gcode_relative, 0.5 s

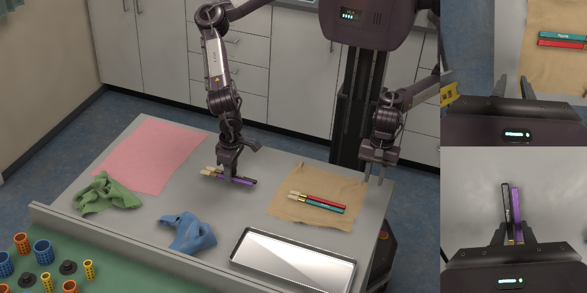R 467 -278 876, 0 1 -100, 100 2 0, 34. L 352 144 912, 11 0 -99, 0 -100 0, 30. Base. Camera 1717 273 2069, -71 -33 -62, -42 91 -1

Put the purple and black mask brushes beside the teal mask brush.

T1 G91 G1 X-3.5 Y56.2 Z17.8 A-0.4 B-0.3 C-0.9 S30.0
